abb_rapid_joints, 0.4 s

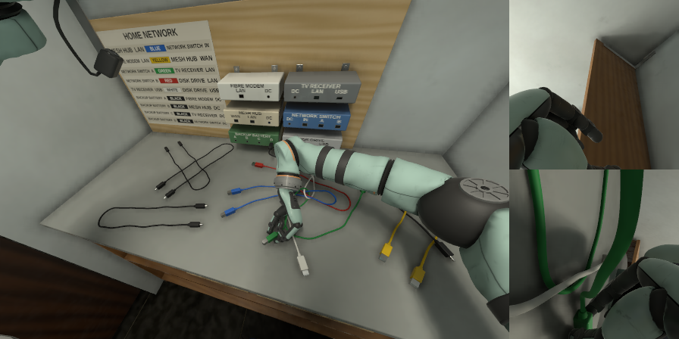R joints 104 18 -84 62 -89 135 -47, 421 65 11, -54 50 -68, -68 -73 0, 6, tips 13 25 105, 13 50 106, 6 37 62. L joints 94 101 -32 127 28 -18 27, 506 181 500, 97 -13 21, 21 88 -42, 16, tips 13 -19 104, 13 -59 105, 5 -36 62. Torso joints 114. Base. Head 17 27. Camera 245 28 415, 67 25 -70, 27 -96 -9
T_ROB_R: MoveAbsJ [104.1,18.3,-83.9,61.6,-89.0,135.1,-46.9], vmax, fine, tool0;
T_ROB_R: g_MoveTo 5.9;
T_ROB_R: Set_thumb [12.7,25.0,104.6];
T_ROB_R: Set_index [13.0,50.4,105.7];
T_ROB_R: Set_middle [5.5,36.7,62.1];
T_ROB_L: MoveAbsJ [93.7,101.1,-31.8,126.7,28.0,-18.4,26.8], vmax, fine, tool0;
T_ROB_L: g_MoveTo 16.3;
T_ROB_L: Set_thumb [12.7,-18.9,104.2];
T_ROB_L: Set_index [13.2,-59.2,105.3];
T_ROB_L: Set_middle [4.9,-36.3,62.1];
Set_torso [114.0];
Set_base [0.0,0.0,0.0];
Set_head [16.7,27.3];

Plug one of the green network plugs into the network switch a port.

T_ROB_R: MoveAbsJ [104.5,18.7,-83.6,62.1,-88.8,135.4,-46.6], vmax, fine, tool0;
T_ROB_R: g_MoveTo 0.0;
T_ROB_R: Set_thumb [13.1,31.7,103.0];
T_ROB_R: Set_index [14.7,41.2,103.6];
T_ROB_R: Set_middle [5.5,36.8,61.2];
T_ROB_L: g_MoveTo 16.2;
T_ROB_L: Set_thumb [12.7,-18.5,104.1];
T_ROB_L: Set_index [13.1,-59.0,105.3];
T_ROB_L: Set_middle [4.8,-36.6,61.9];
Set_base [0.0,-0.2,0.0];
